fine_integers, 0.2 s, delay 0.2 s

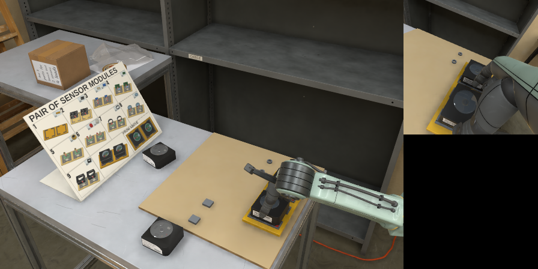R 516 -66 69, 30 -6 -95, -21 -98 0, 60, tips 20 3 148, 19 113 149, 8 53 80, -13 50 71. Base. Camera 416 696 829, 30 -76 -58, -94 -34 -3
51565,-6564,6910,30559,-3255,4765,6040,2040,347,14816,1898,11313,14933,801,5282,7996,-1335,4991,7078,0,0,0

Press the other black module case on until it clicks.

50883,-9174,12465,31201,-702,4036,6411,1941,-21,14895,1942,11396,15029,800,5254,8884,-1336,4846,7866,-2,2,1
